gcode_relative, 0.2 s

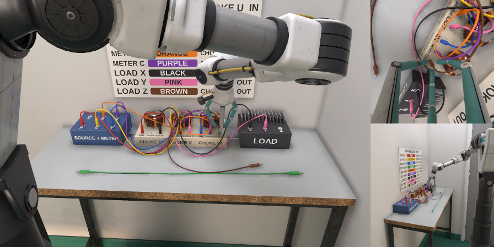R 501 -526 79, 31 -4 -95, 93 -20 31, 27, tips 0 -20 200, 17 10 199, -18 10 199. Base. Camera -383 -293 616, 86 -10 -50, -14 -99 -3

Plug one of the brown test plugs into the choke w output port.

G91 G1 X-5.2 Y1.5 Z21.1 A0.1 B1.2 C4.5 S28.1
M100 (thumb) 0.0 1.3 -0.2
M100 (index) 0.0 -0.5 0.2
M100 (middle) 1.3 0.0 -0.4
